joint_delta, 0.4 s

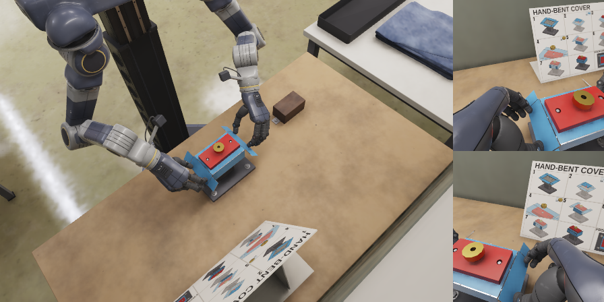R joints 91 27 -87 122 46 -74 29, 426 -171 120, 5 53 -85, 100 -8 0, 50, tips 16 15 125, 23 79 126, 7 80 126, -10 40 66, -21 39 59. L joints 51 26 -80 119 23 -73 55, 431 17 119, 0 -54 -84, -100 0 0, 49, tips 16 -16 124, 21 -79 126, 4 -79 125, -12 -80 122, -27 -82 109. Torso joints 591. Base. Camera 867 -364 1005, -42 30 -86, 67 74 -7

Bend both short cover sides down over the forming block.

R497474452500444517522501t498498500i500500500m500500499r500500500l500500500 L452485495479450515530502t498502501i500500500m500500500l500501500 T499 B500500500
